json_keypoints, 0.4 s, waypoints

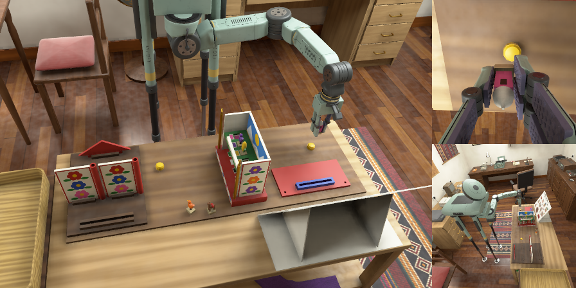R 564 458 849, 0 2 -100, 9 -100 -2, 21. Base. Camera 1439 -100 1782, -66 14 -74, 15 99 5
{"arm": {"points": [563.4, 455.8, 969.3, 561.9, 478.2, 849.6, 565.4, 437.1, 849.0]}, "base": [0.0, 0.0, 0.000]}

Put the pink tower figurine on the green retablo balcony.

{"arm": {"points": [573.8, 337.7, 1073.2, 572.7, 348.5, 953.3, 574.3, 328.1, 953.2]}, "base": [0.0, 0.1, 0.000]}
